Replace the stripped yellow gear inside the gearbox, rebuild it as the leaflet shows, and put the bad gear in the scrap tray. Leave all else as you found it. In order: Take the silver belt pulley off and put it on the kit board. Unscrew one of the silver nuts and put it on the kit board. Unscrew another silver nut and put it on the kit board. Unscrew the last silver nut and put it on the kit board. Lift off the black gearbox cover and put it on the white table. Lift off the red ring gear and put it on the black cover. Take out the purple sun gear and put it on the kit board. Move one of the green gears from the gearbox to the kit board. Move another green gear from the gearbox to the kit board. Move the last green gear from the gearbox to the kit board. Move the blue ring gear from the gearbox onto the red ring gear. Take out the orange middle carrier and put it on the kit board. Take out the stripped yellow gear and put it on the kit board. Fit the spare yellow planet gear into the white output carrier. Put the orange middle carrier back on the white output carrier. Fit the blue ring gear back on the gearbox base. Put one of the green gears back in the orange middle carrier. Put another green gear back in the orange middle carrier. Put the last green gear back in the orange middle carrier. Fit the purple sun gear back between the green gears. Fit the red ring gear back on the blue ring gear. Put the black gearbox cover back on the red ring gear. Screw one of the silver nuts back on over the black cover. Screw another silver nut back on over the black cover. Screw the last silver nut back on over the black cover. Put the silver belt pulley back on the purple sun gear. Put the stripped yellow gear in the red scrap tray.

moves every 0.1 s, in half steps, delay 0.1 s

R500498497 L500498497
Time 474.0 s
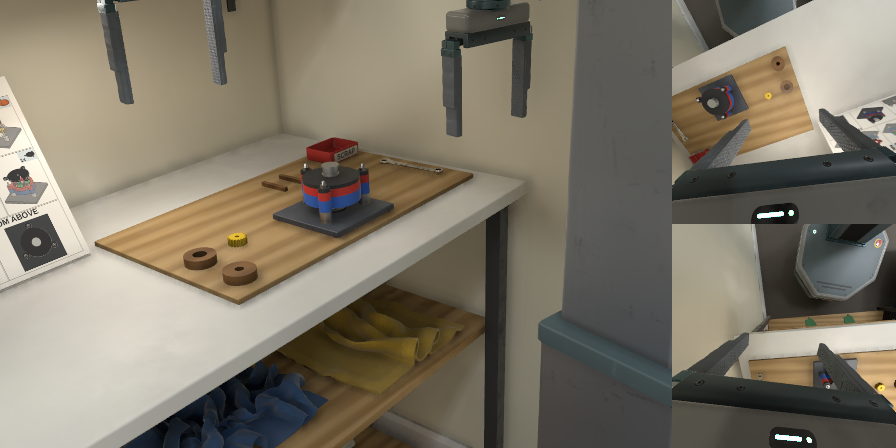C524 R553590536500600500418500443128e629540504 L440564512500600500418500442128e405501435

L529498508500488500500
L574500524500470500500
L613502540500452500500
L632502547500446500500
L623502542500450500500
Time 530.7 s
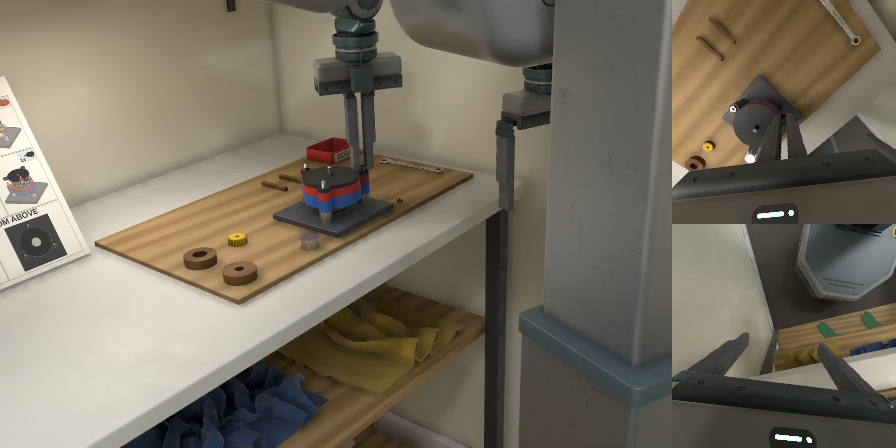C524 R574621535500600500410500456128e645571491 L504606543500600500596500528009e443511491

L497498497500354500500e500518494
L500498497500354500500
L500498497500354500500
L500498497500356500500
L500498497500356500500e502524493
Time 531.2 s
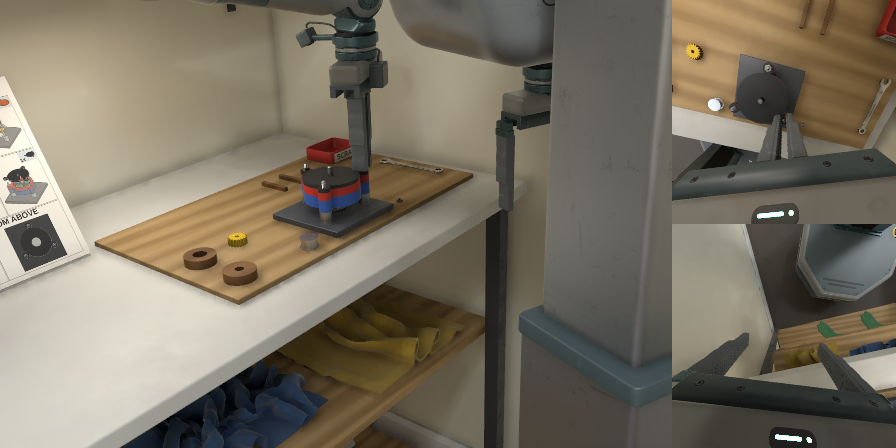C524 R574621535500600500410500456128e645571491 L504606543500600500523500597009e442516489

L499498499500356500500
L499498499500354500500
L499498499500354500500
L499498499500354500500e505528490
L499498499500354500500
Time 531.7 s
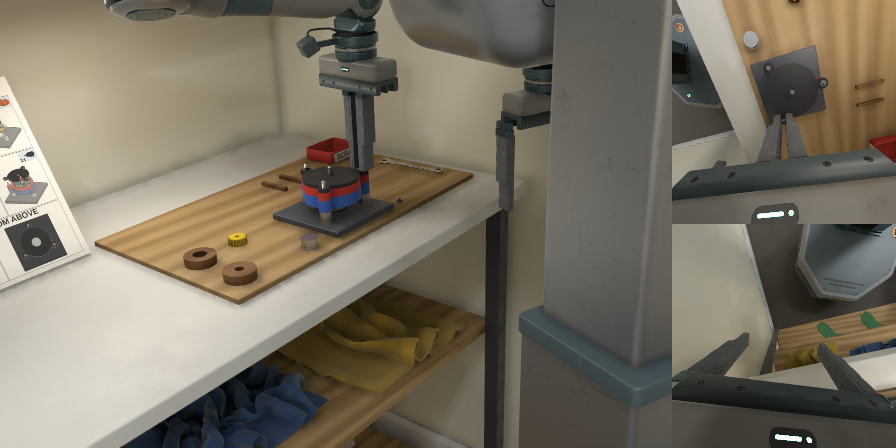C524 R574621535500600500410500456128e645571492 L504606543500600499427500568009e442521487

L499498499500352500500
L499498499500350500500e505532487
L499498499501348499500
L499498499501346501500
L499498499501346501500e509536486
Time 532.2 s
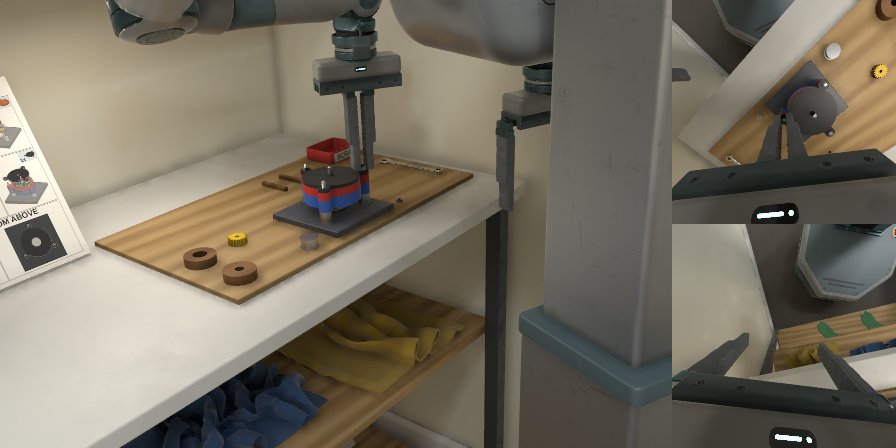C524 R574621535500600500410500456128e645571491 L504606543501600499406500467009e443528485

L499498499500348500500
L499498499501348499500
L499498499501348499500e515542484
L499500499500348500500
L499500499500384500500
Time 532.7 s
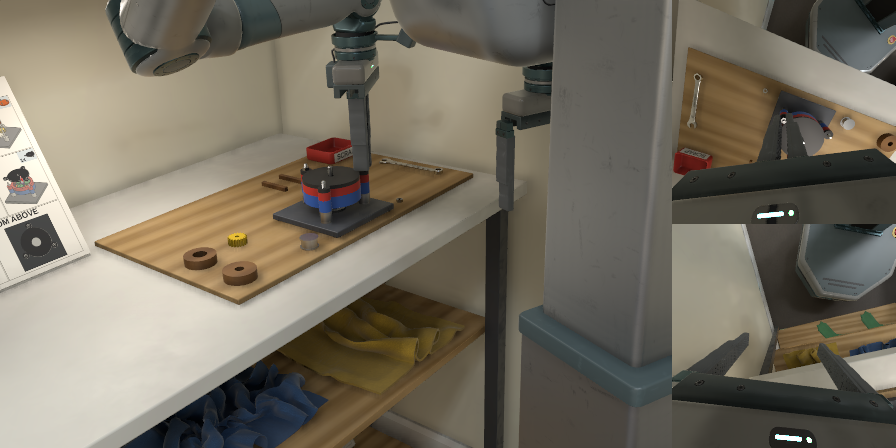C524 R574621535500600500410500456128e645571491 L504606543501600500488500401009e445536481

L499500499500474500500e503502500
L499500499501568501508
L497500497501628501500
L500498497500650500500
L500496497500652500500e486456518
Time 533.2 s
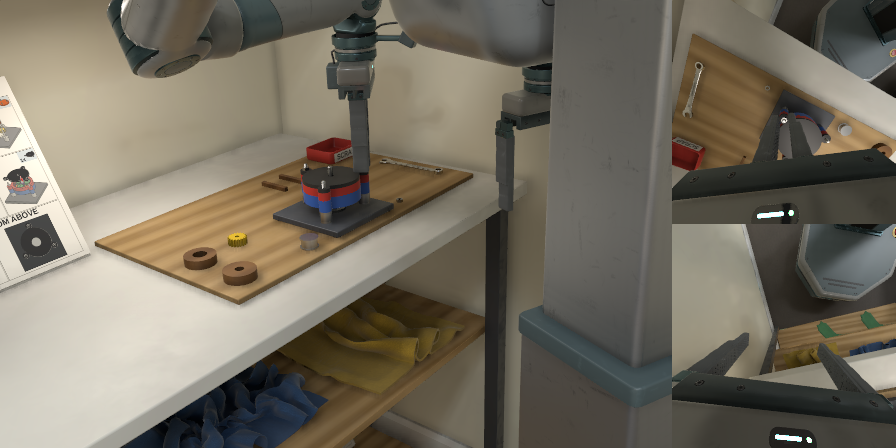C524 R574621535500600500410500456128e645571492 L504606543500600500478500402017e445537481

L500496497499652499500
L497496497500652500500
L497498497499652499500
L499498496500654500500e495462515
L500498497500652500500
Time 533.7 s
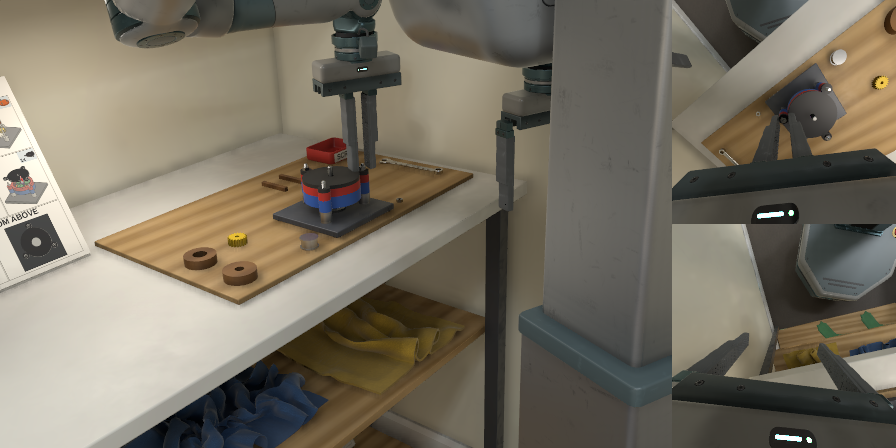C524 R574621535500600500410500456128e645571492 L504606543500600500403500476017e443529484

L500498497500650500500
L500498497500646500500
L499498499500646500500e500468511
L499498499500646500500
L499498499500646500500
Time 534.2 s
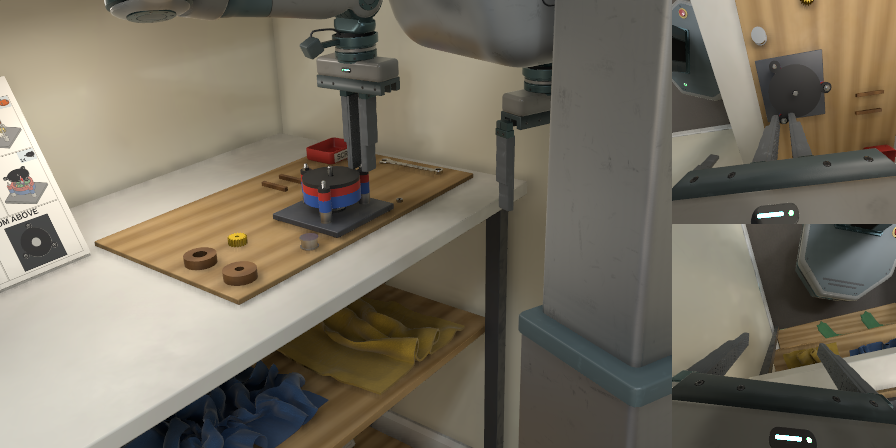C524 R574621535500600500410500456128e645571491 L504606543500600500434500575017e442522487

L500496497500646500500
L500496497500644500500
L500496497500644500500e504474510
L499498499500644500500
L500498497500646500500
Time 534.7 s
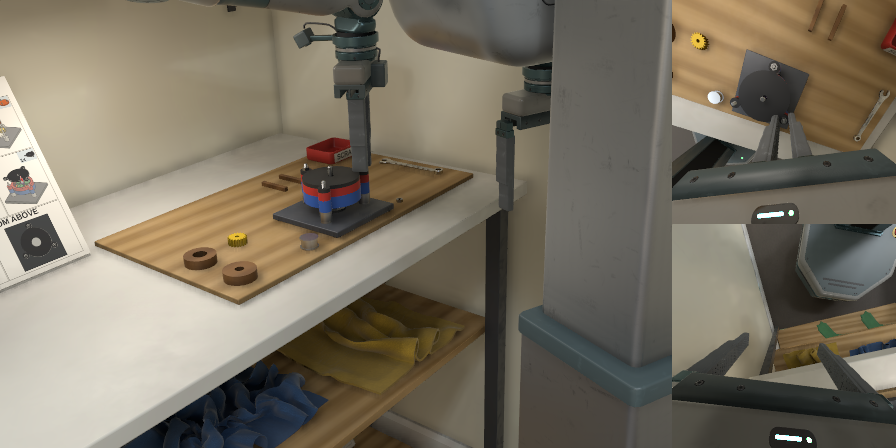C524 R574621535500600500410500456128e645571491 L504606543499600500533500594017e442516489

L500498497500646500500
L500498497500646500500e504482507
L499498496500646500500
L499498499499644499500
L499498499500616500500e501482504
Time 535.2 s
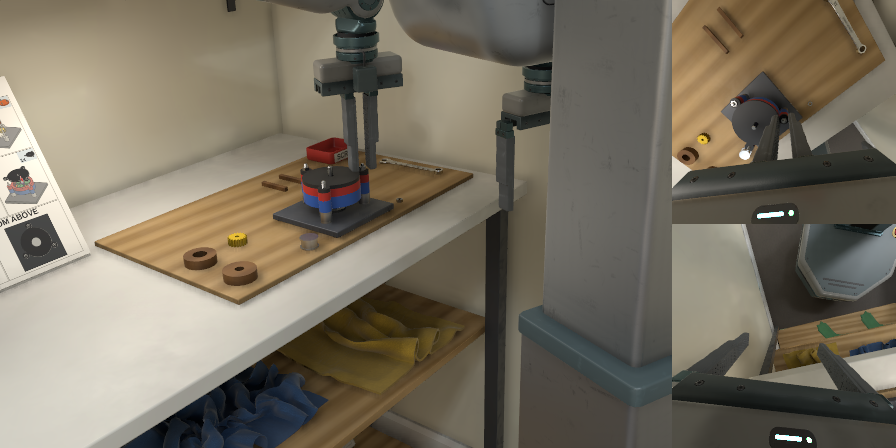C524 R574621535500600500410500456128e645571491 L504606543499600500599501517017e443512490

L499498499500570500500
hold
hold
hold
L499498499500492500489
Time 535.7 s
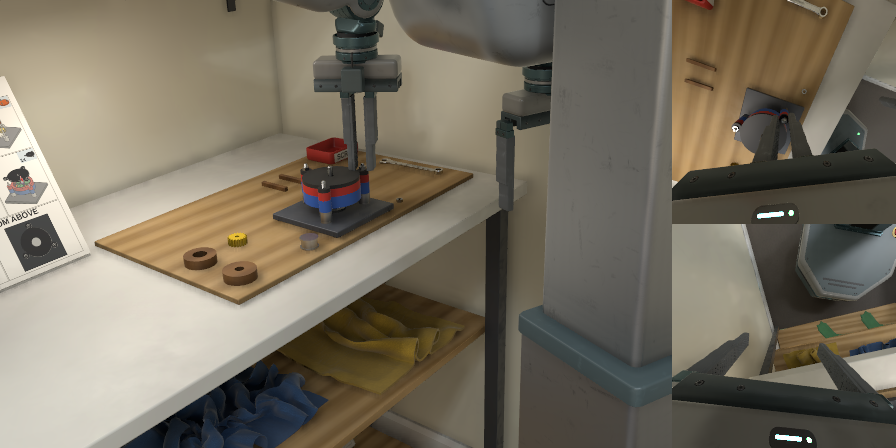C524 R574621535500600500410500456128e645571491 L504606543499600500597501476017e443509491

L499498499500452500500
L497498497500408500500
L497498497501372499500
L497498497501358499500e497518494
L497498497500354500500
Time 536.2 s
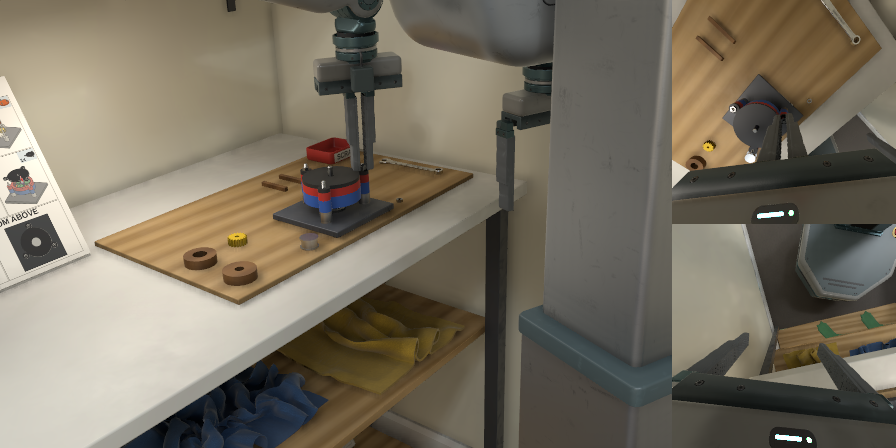C524 R574621535500600500410500456128e645571491 L504606543500600500596500527009e443512491

L497498497500354500500
L499498499499356501500
L500498497500356500500e504522496
L500496497500356500500
L500496497500354500500
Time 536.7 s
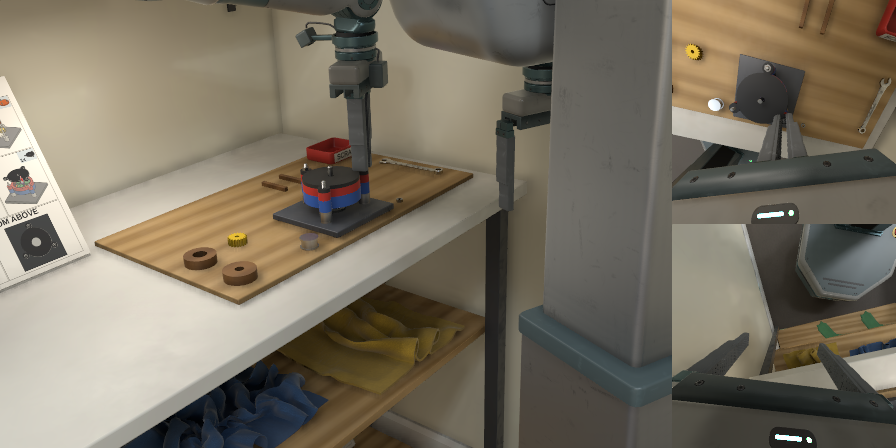C524 R574621535500600500410500456128e645571491 L504606543500600500523500597009e442516489

L499496499500354500500
L499496499500354500500e506526495
L499496499500354500500
L499496499500354500500
L499496499500354500500e503526492
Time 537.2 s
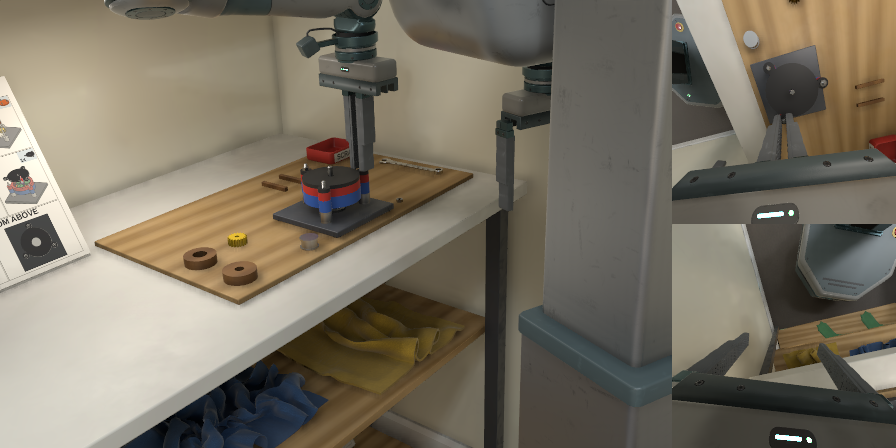C524 R574621535500600500410500456128e645571491 L504606543500600499426500568009e442521487

L499496499500356500500
L499496499500354500500
L499496499500352500500e506530489
L499496499500350500500
L499496499501348501500
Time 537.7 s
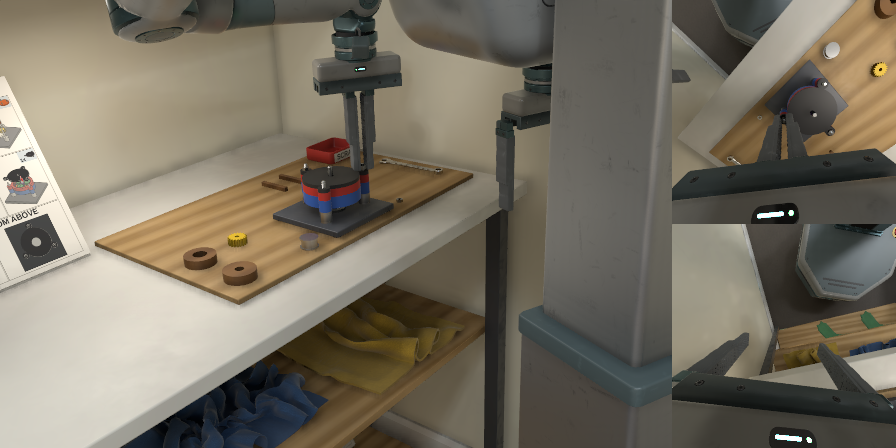C524 R574621535500600500410500456128e645571492 L504606543500600499405500468009e443527485

L499496499501348501500
L499496499501348501500e512536486
L499496499501348499500
L499496499501348499500
L499496499501376499500
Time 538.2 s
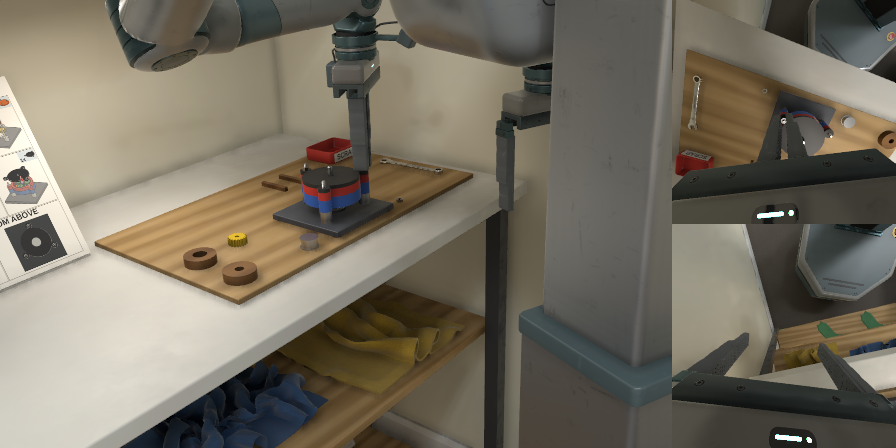C524 R574621535500600500410500456128e645571491 L504606543500600500486500401009e445535482

L497498497500464500500e504506499
L499498496501558501508
L499498496501624501500
L500498497500648500500e488456519
L499498499500654500500
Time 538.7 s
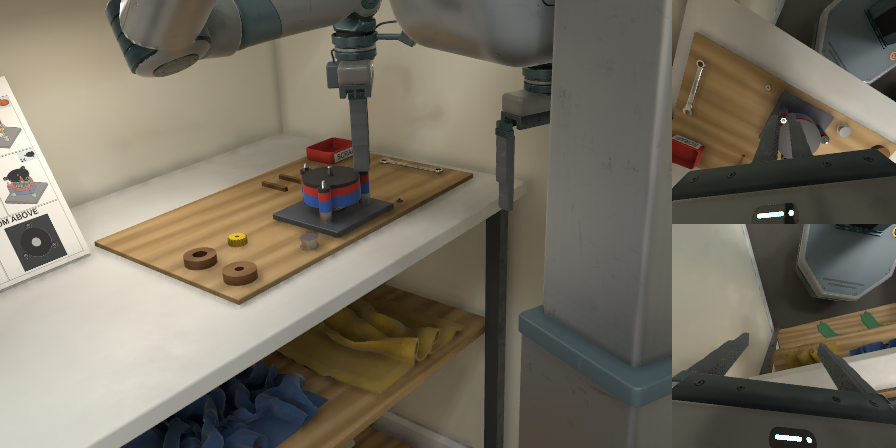C524 R574621535500600500410500456128e645571492 L504606543500600501480501402017e445537481

L500498497500654500500
L499498496500652500500
L499496496500652500500e495458518
L499498496500650500500
L500498497500648500500
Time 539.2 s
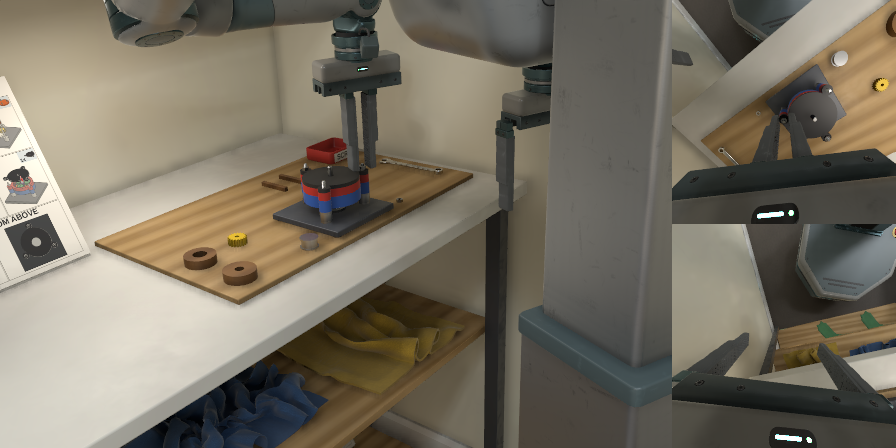C524 R574621535500600500410500456128e645571492 L504606543500600500403500474017e443528484

L500498497500646500500
L499498499500644500500
L499496499499644501500e504470513
L499498499500644500500
L500498497500646500500
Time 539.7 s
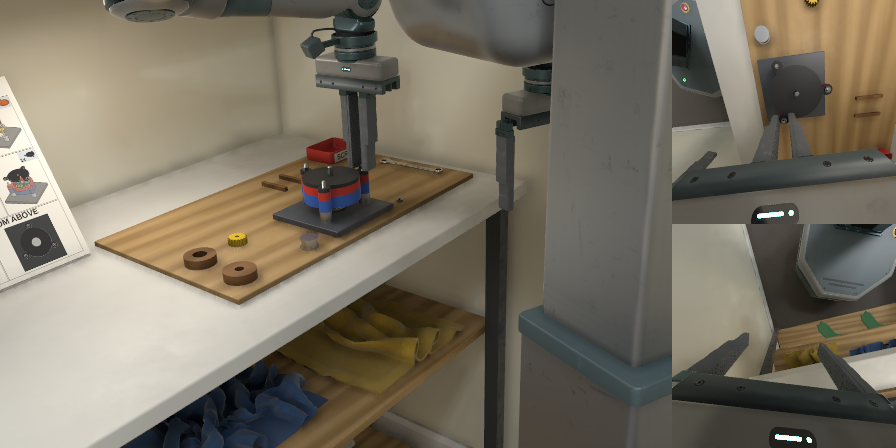C524 R574621535500600500410500456128e645571491 L504606543500600500431500572017e442522487

L500498497500646500500e502470511
L499498496500646500500
L499496499500646500500
L500496497500646500500
L500498497500646500500
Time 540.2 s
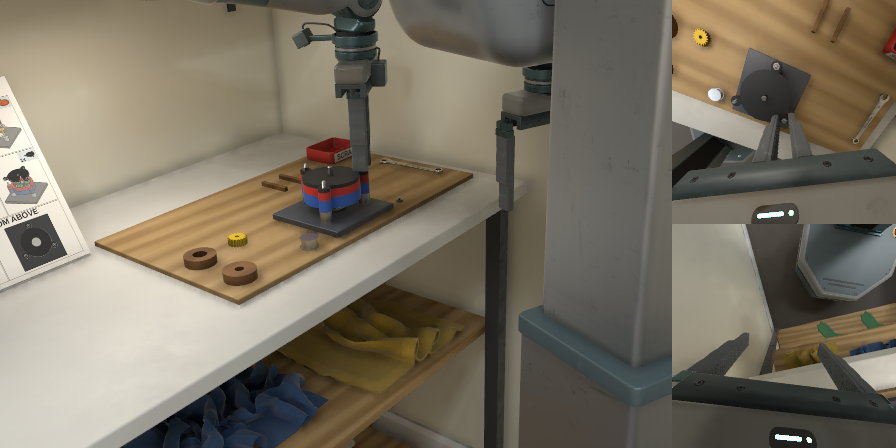C524 R574621535500600500410500456128e645571491 L504606543500600500529501596017e442516489

L500496497500644500500e504478507
L500498497500644500500
L499498499500644500500
L499498499501646499500e504484507
L499498499501624499500
